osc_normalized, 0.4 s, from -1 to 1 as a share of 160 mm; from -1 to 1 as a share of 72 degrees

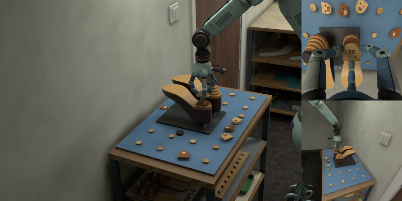R 454 138 191, -2 2 -100, 50 86 0, 45, tips 0 -30 146, 26 15 146, -27 15 146. Base. Camera -188 1582 1001, 47 -75 -47, -86 -50 -7

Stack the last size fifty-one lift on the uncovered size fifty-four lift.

[0.001, -0.002, -0.046, 0.000, 0.000, 0.000, 0.57, 0.000, 0.000, 0.000, 0.000, 0.000, 0.000, -0.001, 0.008, -0.002, 0.000, 0.000, 0.000]
